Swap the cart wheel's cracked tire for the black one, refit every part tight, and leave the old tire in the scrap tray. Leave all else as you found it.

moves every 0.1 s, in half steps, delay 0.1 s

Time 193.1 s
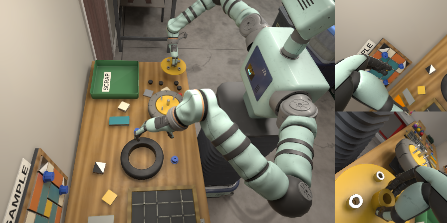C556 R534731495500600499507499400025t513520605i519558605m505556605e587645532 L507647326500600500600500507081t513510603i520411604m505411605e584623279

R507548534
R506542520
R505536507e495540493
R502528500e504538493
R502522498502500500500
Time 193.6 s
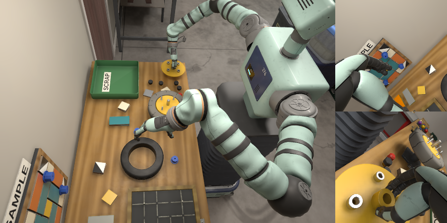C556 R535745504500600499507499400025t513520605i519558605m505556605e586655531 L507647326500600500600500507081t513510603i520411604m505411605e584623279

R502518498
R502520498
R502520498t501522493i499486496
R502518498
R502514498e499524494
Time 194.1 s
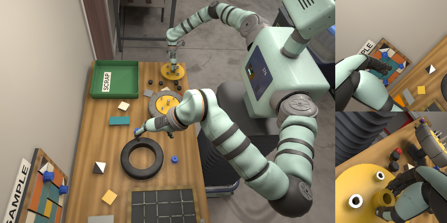C556 R535753504500600500507500400025t513520605i519558605m505556605e586662529 L507647326500600500600500507081t513510603i520411604m505411605e584623279

R502510500t500516495i499489497m500495498e503522495
R502502498500498500500t500506499i499496499m500498499e501512496
R502498498t501499500i500501500m500501500
Rt501499500i500502500m500501500
Rt501499500i500502500m500502500
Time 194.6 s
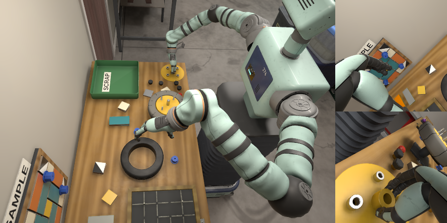C556 R535756504500600500508500400027t513519605i520559605m505557605e586666528 L507647325500600500600500507081t513510603i520411604m505411605e584623279

Rt500498500i500502500m500503500
Rt500494500i500505500m500506500
Rt500492500i500507500m500508501
Rt500494500i500505500
R502496498t500498500m501504500
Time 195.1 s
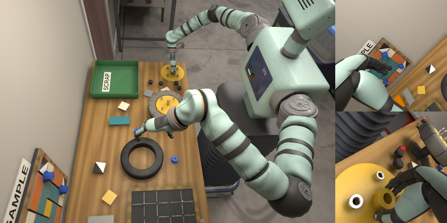C556 R535756504500600500508500400038t513513605i520565605m505563605e586666527 L507647326500600500600500507081t513510603i520411604m505411605e584623279

R501496496
hold
hold
R502496500
hold
R502490498 L503502503t500495501i500508501m500506500
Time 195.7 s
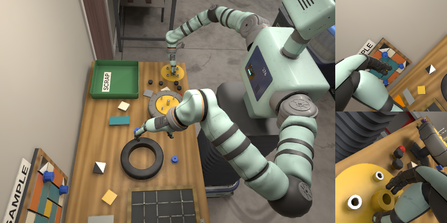C556 R535756503500600500508500400044t513511605i520567605m506567605e586666528 L507647326500600500600500507081t513510603i520411604m505411605e584623279

R502478498 L505508507502500500500t500489501i500514501m500511500
R502468500500502500500t500495500i500505500m500505500 L508520518504502501500t500488501i500513500m500512500
R502466498500504500500t500493500i500507500m500507500 L512536531506502501500t500488500i500509500m500512500
R500466490501514496500 L513550544508502500500t500496500m500505500
R499464475500530492500 L515560552508502500500t500495500m500505500
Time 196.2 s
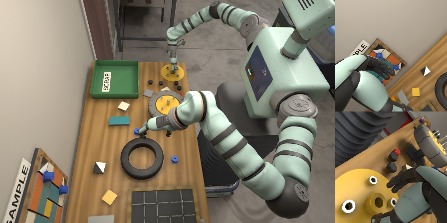C556 R535750503500600500505500400054t513506605i520572605m506572605e587662530 L509653331500600503600500506058t513496605i520427605m505425605e583625279

R498466463498542491500 L516566557510504500500t500490500i500506500m500505500
R496470454498548491500i500501500 L516568557512504501500t500498500i500501500m500502500
R496472450496550489500 L516570557512504503500t500493500i500503500m500504500
R497476448496548489500 L516570557510502502500t500503500i500497500m500499500
R495478448494548490500e495472503 L514568556510502500500
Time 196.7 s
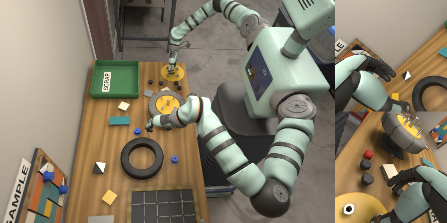C556 R534742492510599497463500407058t513504605i520574605m506574605e590654533 L512673348500599513600500503046t513489605i520431606m505430605e579635280

R495480448493550492500 L514568556510504500500
R497482446493550492500 L515570554510504500500
R497482446493550492500 L515570554512504501500
R496486452493544494500 L516562548510502500500
R501486457491532494500e464470488 L513548535508502502500
